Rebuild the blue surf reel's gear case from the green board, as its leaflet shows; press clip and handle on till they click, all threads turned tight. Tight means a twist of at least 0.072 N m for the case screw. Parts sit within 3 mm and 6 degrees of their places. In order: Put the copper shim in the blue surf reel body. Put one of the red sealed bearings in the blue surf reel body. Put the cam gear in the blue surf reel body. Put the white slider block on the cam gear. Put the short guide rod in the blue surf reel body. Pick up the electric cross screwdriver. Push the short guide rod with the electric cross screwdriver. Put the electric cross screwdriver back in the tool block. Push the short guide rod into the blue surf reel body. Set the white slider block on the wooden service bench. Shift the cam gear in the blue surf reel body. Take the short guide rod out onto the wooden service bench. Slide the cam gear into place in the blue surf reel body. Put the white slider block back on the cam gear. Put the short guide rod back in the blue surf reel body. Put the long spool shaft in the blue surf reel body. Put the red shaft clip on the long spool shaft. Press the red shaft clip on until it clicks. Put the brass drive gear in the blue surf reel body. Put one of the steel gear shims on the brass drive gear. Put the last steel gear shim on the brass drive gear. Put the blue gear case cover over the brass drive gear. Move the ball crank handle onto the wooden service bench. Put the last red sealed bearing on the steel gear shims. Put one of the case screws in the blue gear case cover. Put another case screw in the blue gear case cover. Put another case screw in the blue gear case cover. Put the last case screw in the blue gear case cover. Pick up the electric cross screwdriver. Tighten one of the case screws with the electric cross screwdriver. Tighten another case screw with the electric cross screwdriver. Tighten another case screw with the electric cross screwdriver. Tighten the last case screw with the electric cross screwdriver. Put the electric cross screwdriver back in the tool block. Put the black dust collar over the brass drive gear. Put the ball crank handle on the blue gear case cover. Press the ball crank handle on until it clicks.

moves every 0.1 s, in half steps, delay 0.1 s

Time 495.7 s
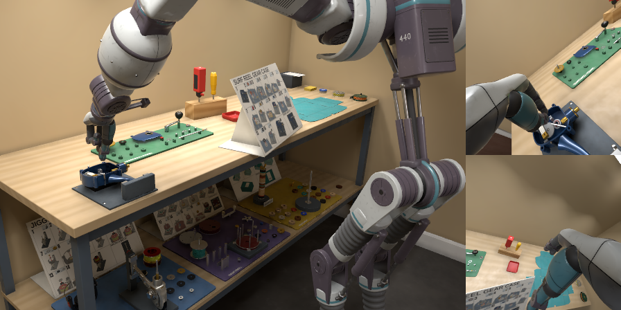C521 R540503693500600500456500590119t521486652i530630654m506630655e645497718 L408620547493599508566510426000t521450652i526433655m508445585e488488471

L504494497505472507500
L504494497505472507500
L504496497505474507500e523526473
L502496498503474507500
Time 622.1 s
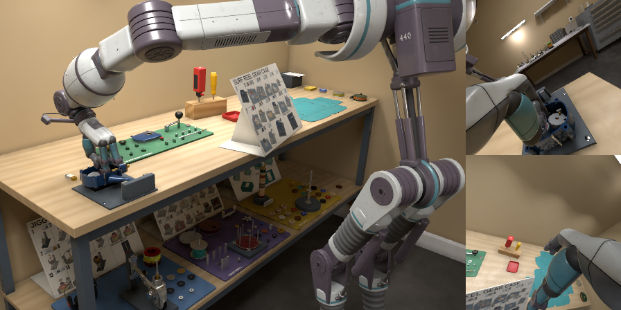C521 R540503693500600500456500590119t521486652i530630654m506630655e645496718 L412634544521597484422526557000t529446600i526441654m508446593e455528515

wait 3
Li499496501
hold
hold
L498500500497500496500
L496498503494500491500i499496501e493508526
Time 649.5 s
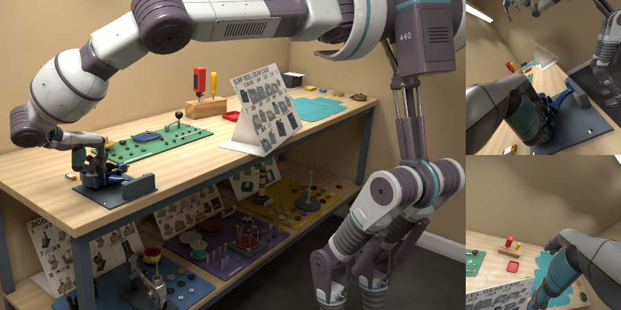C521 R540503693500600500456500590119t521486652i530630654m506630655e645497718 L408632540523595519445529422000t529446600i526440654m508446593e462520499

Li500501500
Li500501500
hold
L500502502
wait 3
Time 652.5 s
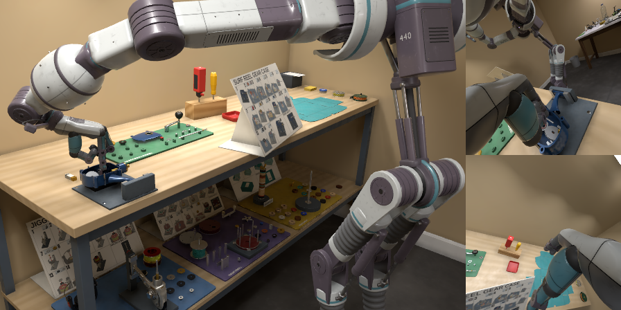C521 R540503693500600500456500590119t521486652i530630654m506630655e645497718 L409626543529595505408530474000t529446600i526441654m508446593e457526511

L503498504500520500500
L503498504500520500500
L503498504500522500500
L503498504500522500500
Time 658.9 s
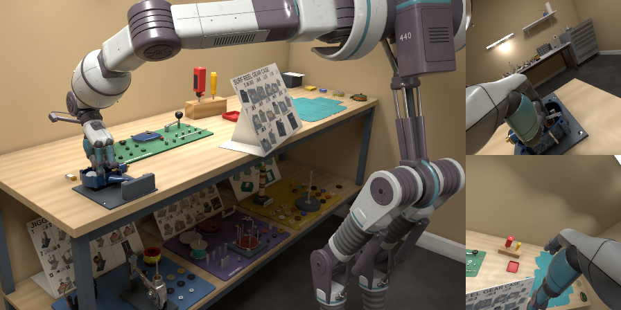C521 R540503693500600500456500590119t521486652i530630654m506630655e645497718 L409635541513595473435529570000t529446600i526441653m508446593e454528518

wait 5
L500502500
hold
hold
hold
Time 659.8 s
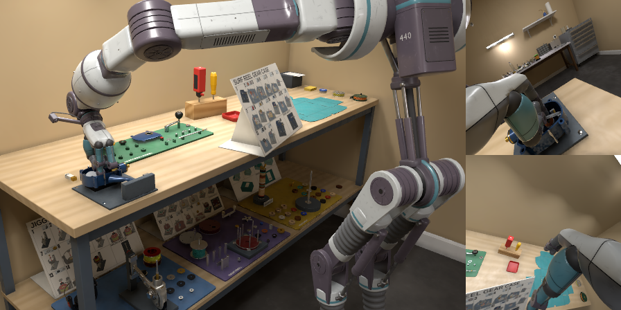C521 R540503693500600500456500590119t521486652i530630654m506630655e645497718 L409635541513595473435529570000t529446600i526441653m508446593e454528518

hold
hold
hold
L500502500
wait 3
Li500498501
hold
hold
Li499499500
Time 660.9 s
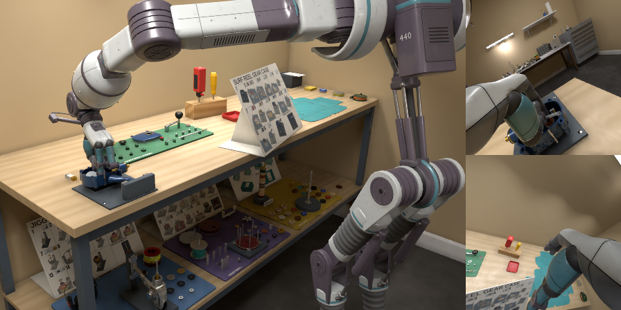C521 R540503693500600500456500590119t521486652i530630654m506630655e645497718 L409635541513595473435529570000t529446600i526440654m508446593e454528518

L502500502
Li499500500
hold
hold
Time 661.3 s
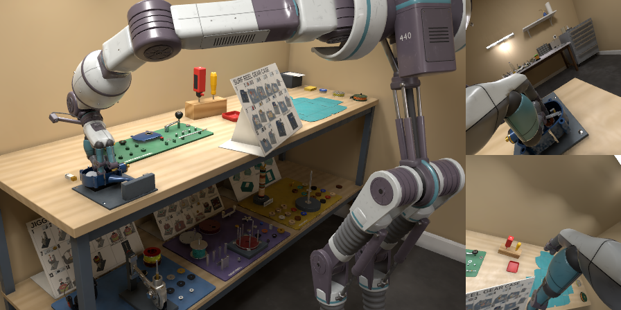C521 R540503693500600500456500590119t521486652i530630654m506630655e645497718 L410635541513595473435529570000t529446600i526440654m508446593e454528518

hold
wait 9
L502498502
L502496502
L500494500
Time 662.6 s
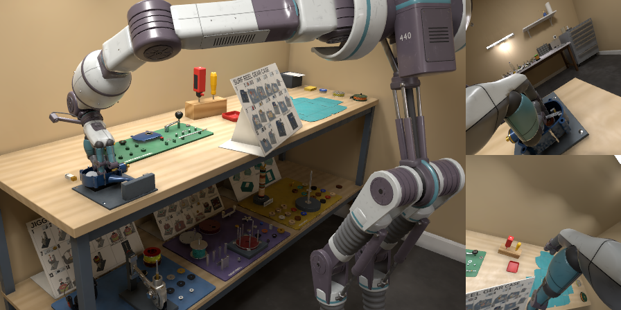C521 R540503693500600500456500590119t521486652i530630654m506630655e645497718 L410635541513595472435529570000t529446600i526440654m508446593e454528518

L500492500
L502490502
L502488502i500501500
L502488502
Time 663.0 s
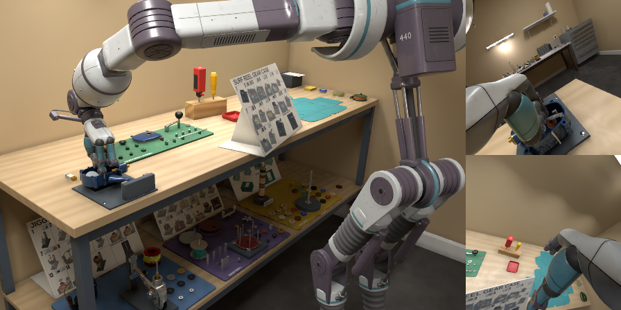C521 R540503693500600500456500590119t521486652i530630654m506630655e645497718 L410633542513595473435529570000t529446600i526439654m508446593e455528517

L502488502
L502490502
L502494500i500501500
L502496500
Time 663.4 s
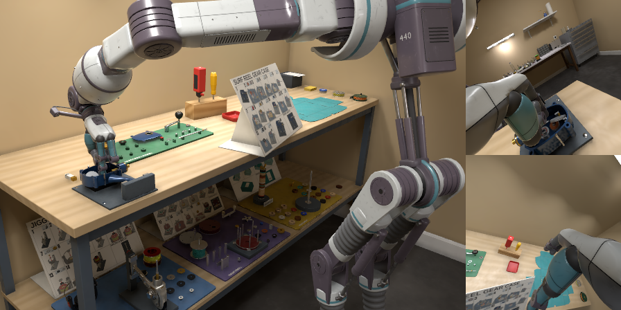C521 R540503693500600500456500590119t521486652i530630654m506630655e645497718 L411631542513595473435529570000t529445600i526440654m508446593e455527516

Li500501500
hold
hold
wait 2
L498504498
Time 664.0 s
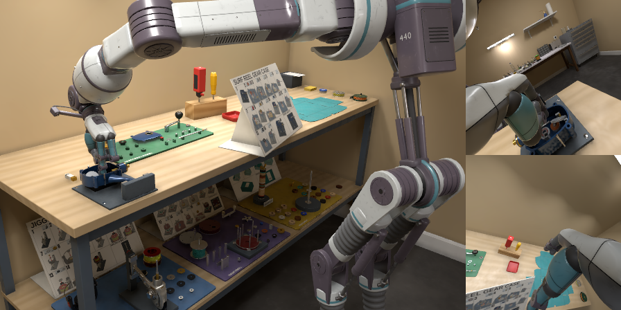C521 R540503693500600500456500590119t521486652i530630654m506630655e645497718 L411630542513595473435529570000t529445600i526441653m508446593e455527515

L495510497
L493514495
L493514497
L496514499
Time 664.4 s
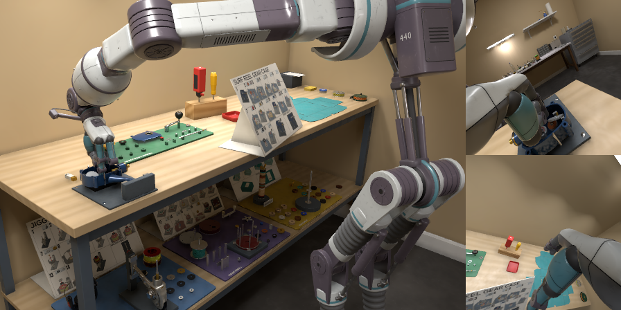C521 R540503693500600500456500590119t521486652i530630654m506630655e645497718 L410632541514595472435529570000t529445600i526441653m508446593e455527517

L500512500
L500508500
L500504500
hold
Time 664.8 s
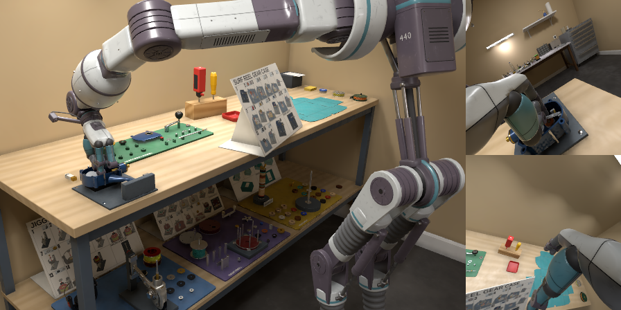C521 R540503693500600500456500590119t521486652i530630654m506630655e645497718 L409635541513595472435529570000t529445600i526441653m508446593e454528518

L500502500
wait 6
L502500502
hold
hold
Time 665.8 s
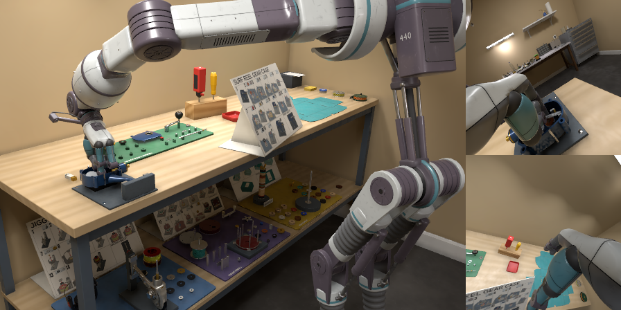C521 R540503693500600500456500590119t521486652i530630654m506630655e645497718 L410635541513595473435529570000t529445600i526441653m508446593e454528518

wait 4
Li500501500
L502500502
Li500500499
hold
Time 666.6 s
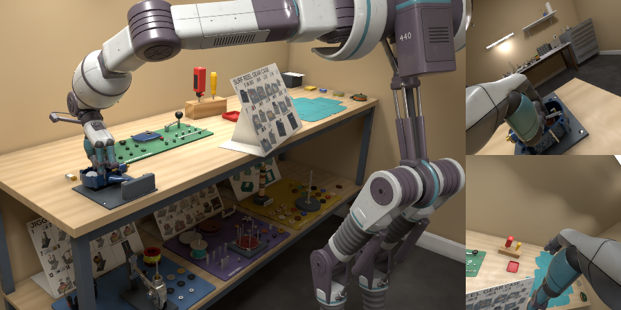C521 R540503693500600500456500590119t521486652i530630654m506630655e645497718 L410635541513595472435529570000t529446600i526441654m508446593e454528518

hold
Li500499500
hold
Li500498501
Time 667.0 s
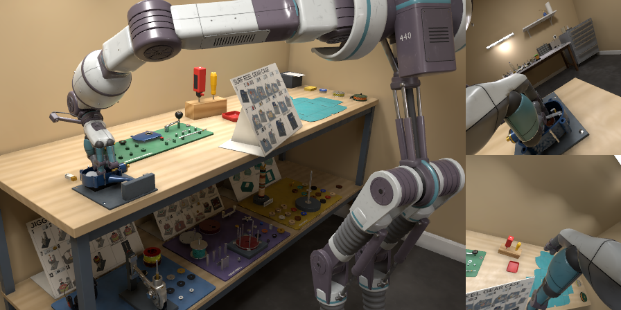C521 R540503693500600500456500590119t521486652i530630654m506630655e645497718 L410635541513595473435529570000t529446600i526441653m508446593e454528518

hold
hold
hold
L502502502
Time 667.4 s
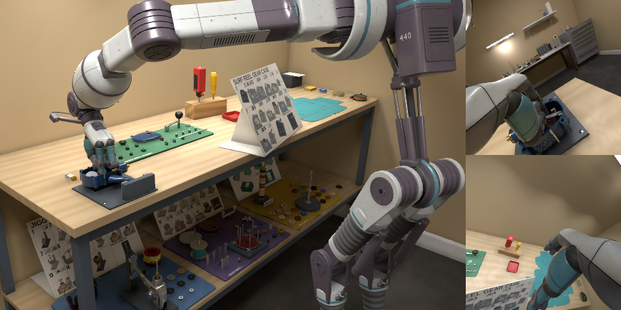C521 R540503693500600500456500590119t521486652i530630654m506630655e645497718 L410635542513595473435529570000t529446600i526440654m508446593e454528518

Li499500500
hold
hold
hold
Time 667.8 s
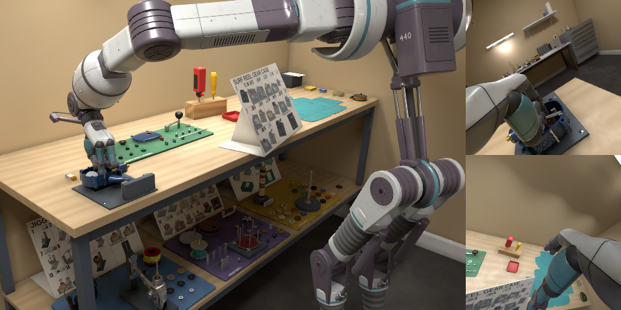C521 R540503693500600500456500590119t521486652i530630654m506630655e645497718 L410635542513595472435529570000t529446600i526440654m508446593e454528518

hold
L500500502
hold
hold
L502500500i500501500
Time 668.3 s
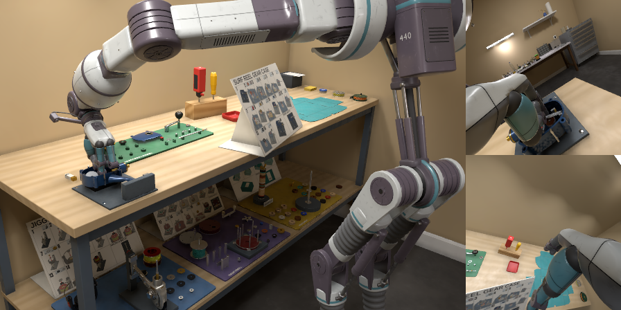C521 R540503693500600500456500590119t521486652i530630654m506630655e645497718 L410635542513595472435529570000t529446600i526440654m508446593e454528518

hold
hold
hold
L500498502
Li499500500
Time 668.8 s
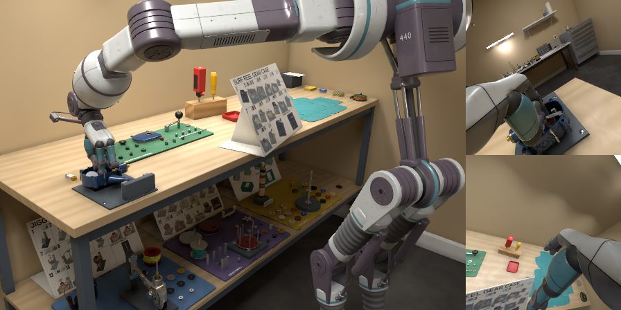C521 R540503693500600500456500590119t521486652i530630654m506630655e645497718 L410635542513595472435529570000t529445600i526441653m508446593e454528518

Li500501500
Li500501500
hold
hold
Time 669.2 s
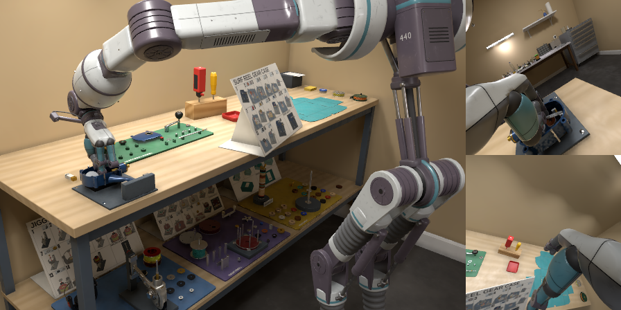C521 R540503693500600500456500590119t521486652i530630654m506630655e645497718 L410634542513595473435529570000t529445600i526440654m508446593e455528518

hold
L500500498
L499498496
L497500496
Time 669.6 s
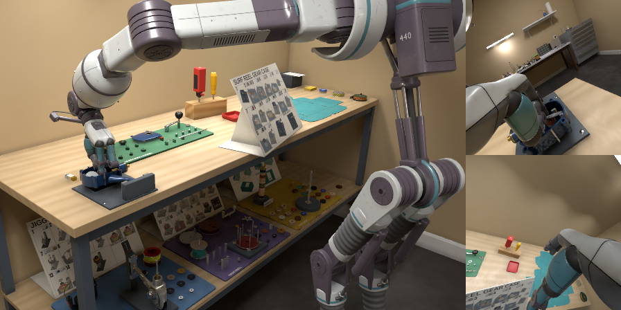C521 R540503693500600500456500590119t521486652i530630654m506630655e645497718 L410634542513595473435529570000t529446600i526440654m508446593e455528518

L495502497
L498504498
L500504498i500499500
L500504498i500499500
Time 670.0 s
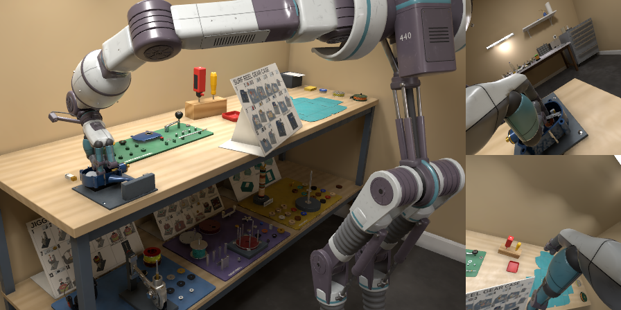C521 R540503693500600500456500590119t521486652i530630654m506630655e645497718 L409635541513595473435529570000t529446600i526440654m508446593e455528518

Li500499500
hold
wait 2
L500500502
L503500504
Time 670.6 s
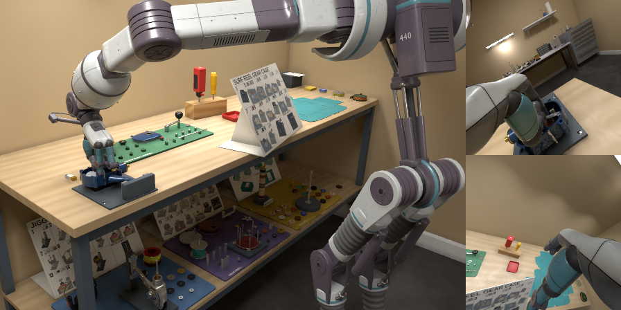C521 R540503693500600500456500590119t521486652i530630654m506630655e645497718 L409635541513595473435529570000t529446600i526440654m508446593e454528518

L503502504i499498501
L503502504
hold
L502500502i500499500
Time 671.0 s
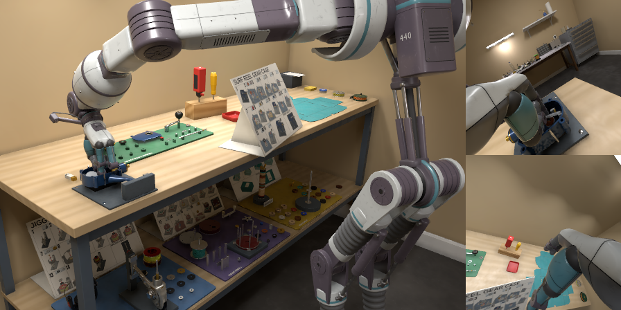C521 R540503693500600500456500590119t521486652i530630654m506630655e645497718 L410635541513595472435529570000t529446600i526440654m508446593e454528518

L502498502
L502494502
L500490502
L500488502
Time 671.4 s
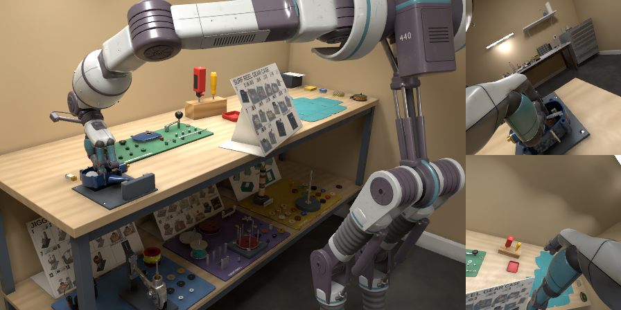C521 R540503693500600500456500590119t521486652i530630654m506630655e645497718 L410634542513595473435529570000t529446600i526440654m508446593e455528517

L502488502
L502488502
L502490502
L502492502
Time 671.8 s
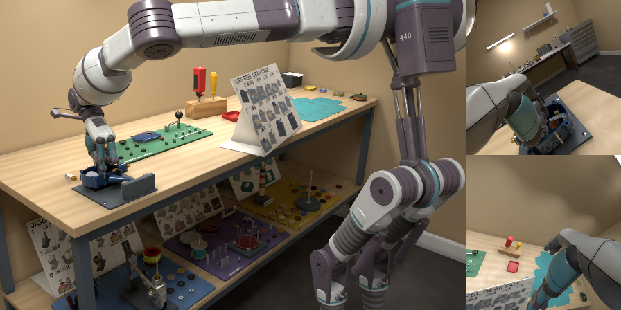C521 R540503693500600500456500590119t521486652i530630654m506630655e645497718 L411632542513595473435529570000t529446600i526440654m508446593e455527516

hold
hold
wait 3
L500498500
L500496500500496502500
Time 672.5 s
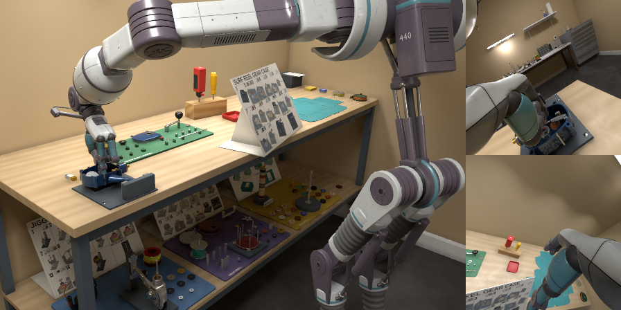C521 R540503693500600500456500590119t521486652i530630654m506630655e645497718 L411631542513595473435529570000t529446600i526440654m508446593e455527516

L500496500500492502500
L500494498500490502500
L498492498501488504500
L498490498503484506500
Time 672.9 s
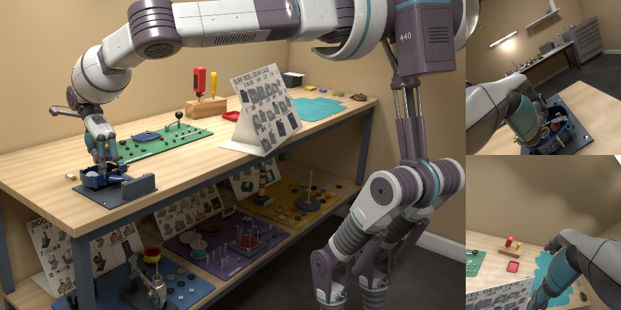C521 R540503693500600500456500590119t521486652i530630654m506630655e645497718 L411630542513595473431528567000t529446600i526440654m508446593e455527515

L497488496503480506500
L495488495503478506500
L493486495503474506500
L491486496503472507500
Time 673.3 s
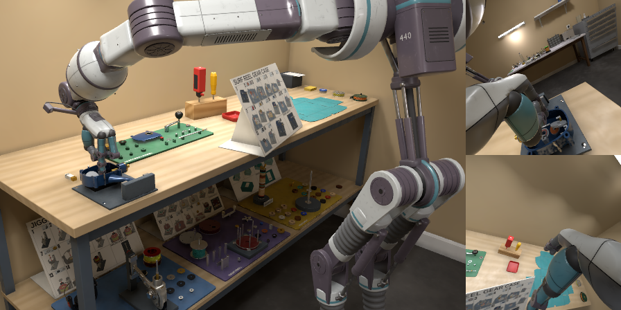C521 R540503693500600500456500590119t521486652i530630654m506630655e645497718 L410628542513596477421524557000t529446600i526440654m508446593e456525513

L488486492503470507500
L488486490503468507500
L486486490504466509500
L484486489504464509500
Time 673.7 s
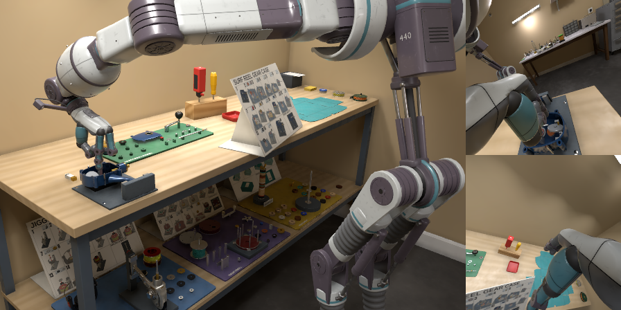C521 R540503693500600500456500590119t521486652i530630654m506630655e645497718 L408625541512598482409518538000t529446600i526440654m508446593e457524510

L481488487504464509500
L482490489504464509500
L482490489504464509500
L481490487504464511500
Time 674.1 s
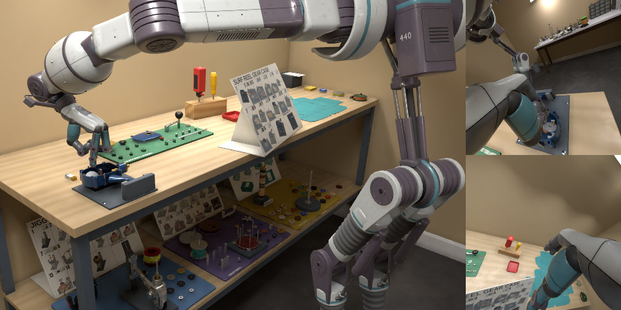C521 R540503693500600500456500590119t521486652i530630654m506630655e645497718 L404622539509599487401511513000t529446600i526440654m508446593e458522507

L481492487506464511500
L484494489506464509500
Re500500500 L486494490504466509500e513496473
L486496492504468509500
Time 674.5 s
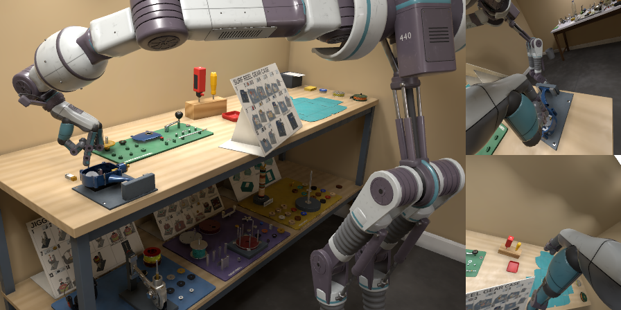C521 R540503693500600500456500590119t521486652i530630654m506630655e645497718 L400620536505600491401503485000t529446600i526440654m508446593e460520503

L489498494504468509500
L492498491504470509500
L493498495504474509500
L495498497503476507500
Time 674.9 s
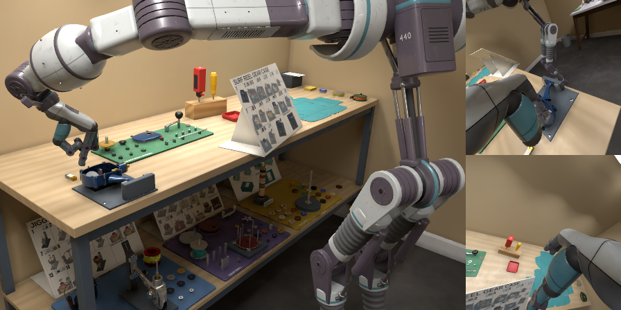C521 R540503693500600500456500590119t521486652i530630654m506630655e645497718 L397620535500600494407497463000t529446600i526440654m508446593e463518497

L498500498503480506500
L498502498503482506500
L498502498503486504500
L500500498503488504500
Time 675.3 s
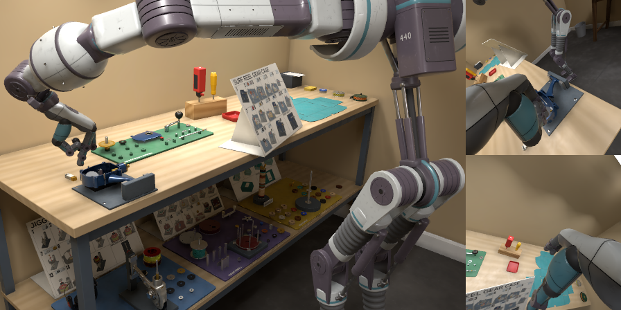C521 R540503693500600500456500590119t521486652i530630654m506630655e645497718 L396620535496600495415494448000t529446600i526440654m508446593e466517492

hold
L502500500500496502500
L500500502
hold
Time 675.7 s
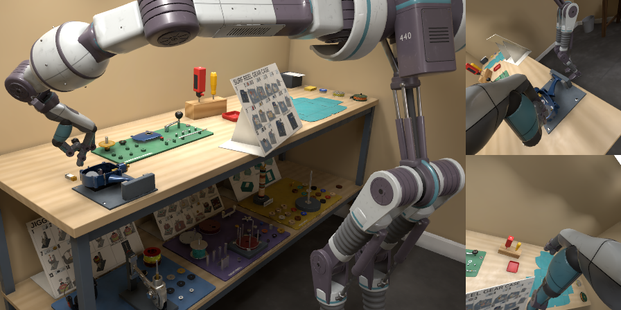C521 R540503693500600500456500590119t521486652i530630654m506630655e645497718 L396620535494600495418493443000t529446600i526440654m508446593e467516490

hold
hold
Lt502498501i500498501m500500501
Lt517483508i496458505m499500518
Lt532465509i497421495m497464555
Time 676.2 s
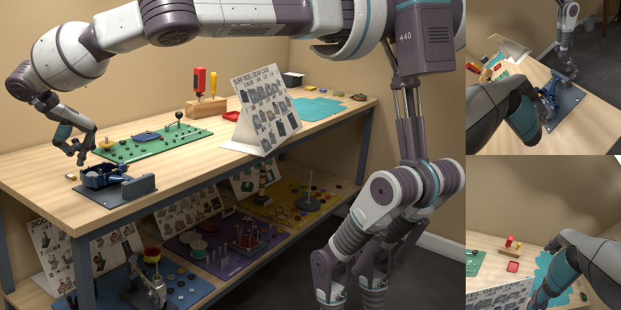C521 R540503693500600500456500590119t521486652i530630654m506630655e645497718 L396620535494600495418493443000t530446600i526439654m508446594e467516490

Lt539450503i507398472m497399553
Lt530447489i513419462m499374518
Lt515456477i511455470m501404483
Lt500473483i508484485m501459477
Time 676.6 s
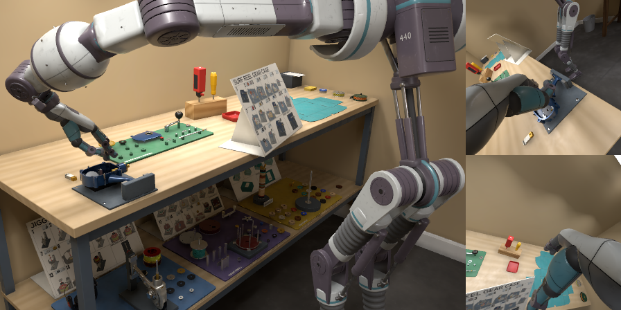C521 R540503693500600500456500590119t521486652i530630654m506630655e645497718 L396620535494600496418493443033t576390605i532335633m506338648e467516490

Lt495489492i503500500m500492493
Lt496503506i504503503m500530518
Lt495515516i503518513m500598515
Lt486523521i504521515m501627468
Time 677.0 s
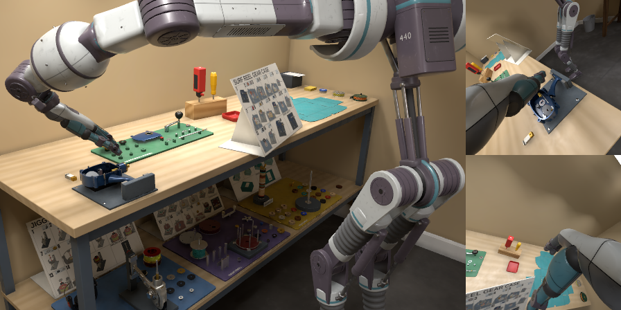C521 R540503693500600500456500590119t521486652i530630654m506630655e645497718 L396620535494600495418493443020t572375596i537334632m506335645e467516490

Lt475526518i503524514m501597433
Lt479517510i501515507m501539437
Lt487510505i500507502
Lt495504501i500501499m500501491
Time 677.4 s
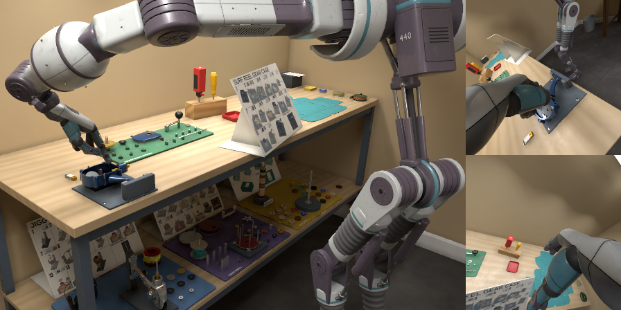C521 R540503693500600500456500590119t521486652i530630654m506630655e645497718 L396620535494600496418493443000t548401617i540365652m507451588e467516490

Lt497500499i501498498m500499494
Lt499501499i501496497m500499495
L500502500502498500500t500501500i501496497
L498504500502496500500i501496497
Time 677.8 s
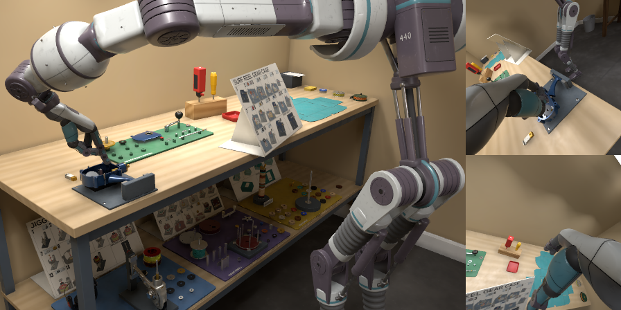C521 R540503693500600500456500590119t521486652i530630654m506630655e645497718 L396620535494600496418493443000t545404617i540368653m507450581e467516490

L496504501500494500500i501496497
L494506501500494498500i500495497
L494510501502492498500i500495497
L494514501502490500500i500495497
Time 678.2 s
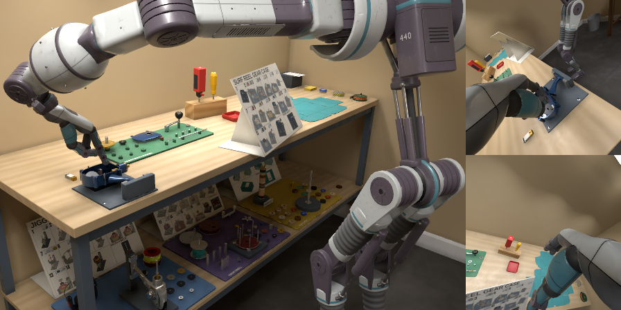C521 R540503693500600500456500590119t521486652i530630654m506630655e645497718 L395621535496600496421494439000t545404618i539369653m507450580e466516492

L496516499502490500500i501495497
L497518496502490500500i501495497
L497522496502488498500i501495497
L499524496502488498500i501495497
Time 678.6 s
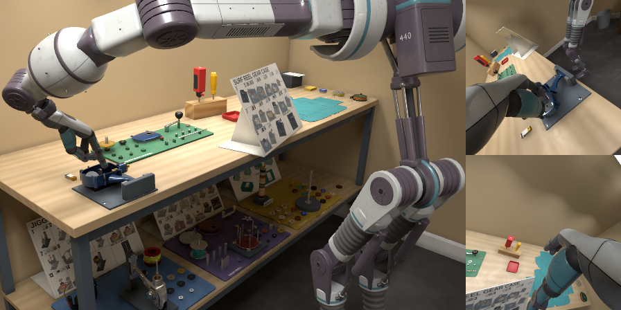C521 R540503693500600500456500590119t521486652i530630654m506630655e645497718 L394625534496600497426495433000t545404618i539369653m507450580e466517492

L501522496502488500500i501495497
L501520494502490500500i501495497
L503518493502490500500i500495497
L503516495502492500500i500495497
